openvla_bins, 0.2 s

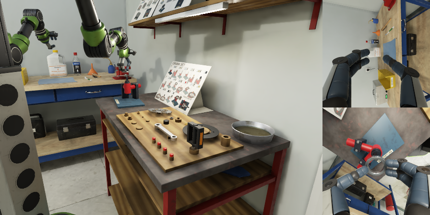R -232 -237 1294, 2 95 30, -29 29 -91, 34, tips 0 -25 129, 12 26 131, -12 26 131. L -725 -440 1332, -4 1 100, 0 100 -1, 30, tips 0 24 145, 12 -23 146, -12 -23 146. Base. Camera 1223, 1 -95 -30

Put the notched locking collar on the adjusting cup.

130 138 130 129 128 128 38 128 128 128 128 128 128 128 128 128 128 128 128 128 128 128 61 128 128 128 128 128 128 128 128 128 128 128 128
